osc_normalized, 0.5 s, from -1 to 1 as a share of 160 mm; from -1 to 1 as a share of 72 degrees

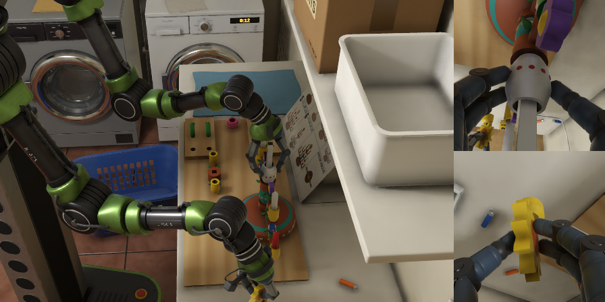R 653 -298 172, 9 13 -99, -82 58 0, 11, tips 0 -15 146, 12 11 146, -12 14 146. L 631 66 218, 15 -35 -92, 92 39 0, 35, tips 0 26 145, 12 -26 147, -12 -26 146. Base. Camera 707 -1022 1233, -13 74 -66, 99 17 0

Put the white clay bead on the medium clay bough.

[0.000, 0.000, 0.000, 0.000, 0.000, 0.000, 1.00, 0.000, 0.000, 0.000, 0.000, 0.000, 0.000, 0.000, 0.000, 0.000, 0.000, 0.002, 0.000, 0.000, 0.000, 0.000, 0.33, 0.000, 0.125, 0.032, 0.000, -0.107, 0.023, 0.000, -0.101, 0.021, 0.000, 0.000, 0.000]
